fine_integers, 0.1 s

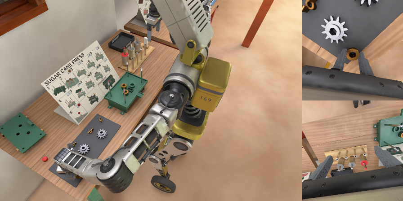R 330 -319 306, 0 0 -100, 5 100 0, 110. L 361 501 32, 1 0 -100, -92 -39 -1, 32. Base. Camera -20 646 975, 20 -58 -79, -92 -38 5
33035,-31948,30622,819,31392,48,11000,36077,50140,3245,-26153,17329,-52,3160,0,0,0

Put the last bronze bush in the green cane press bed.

33008,-31943,30631,817,31392,46,11000,36099,49961,3902,-26145,17331,-61,2,-1,-3,-2
